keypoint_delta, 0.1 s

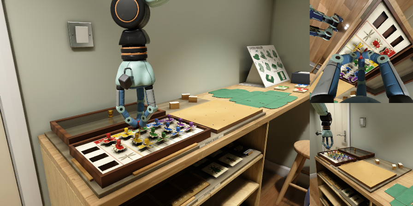R -45 180 493, 1 100 1, -79 0 61, 5, tips 0 -12 145, 8 5 146, -9 5 146. Base. Camera 291, -1 27 96, 100 3 0

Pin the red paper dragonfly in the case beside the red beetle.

R480509473495500503502500496t500514493i483490489m516489489
